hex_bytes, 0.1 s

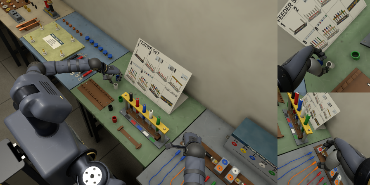R 220 1025 449, 0 100 0, 20 0 98, 50, tips 15 14 124, 24 79 125, 7 79 125, -10 40 66, -21 39 59. L -151 1155 959, 0 100 0, -88 0 -48, 29, tips 15 -25 124, 23 -69 126, 6 -69 125, -10 -41 66, -22 -39 59. Base. Camera 2027, 0 80 60, 100 0 0

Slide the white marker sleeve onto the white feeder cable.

8008008008008008007B28008008008008008008008008008008008008008008007FF7FF8168008008009567FF8278008067DA8008007DA800800800800800800800800800800
